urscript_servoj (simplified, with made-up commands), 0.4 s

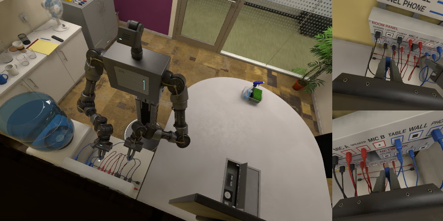R joints 29 14 -58 108 5 -91 54, 542 -62 1033, 62 2 -78, 0 -100 -2, 13. L joints 31 26 -62 130 16 -101 49, 491 130 1099, 66 -2 -75, -2 -100 1, 13. Torso joints 942. Base. Camera 702 331 2128, -52 -8 -85, -33 94 11
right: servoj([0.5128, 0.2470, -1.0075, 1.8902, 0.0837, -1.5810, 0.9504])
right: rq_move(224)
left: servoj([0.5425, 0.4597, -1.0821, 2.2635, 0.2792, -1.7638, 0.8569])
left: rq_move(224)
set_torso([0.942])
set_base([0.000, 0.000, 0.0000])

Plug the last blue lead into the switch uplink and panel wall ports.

right: servoj([0.5181, 0.2173, -1.0018, 1.6938, 0.0820, -1.4317, 0.9380])
right: rq_move(255)
left: servoj([0.5405, 0.4417, -1.0495, 2.2296, 0.3037, -1.7431, 0.7989])
left: rq_move(255)
